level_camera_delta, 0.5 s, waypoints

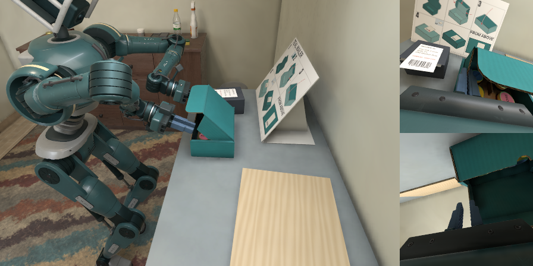R -49 508 740, 92 35 -17, 20 -4 98, 16. L 4 517 952, 94 33 -7, -6 -5 -100, 2. Base. Camera 632, -2 58 81, 100 4 0

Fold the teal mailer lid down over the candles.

R525436454499487543501 L500502501500500502499 B500500500
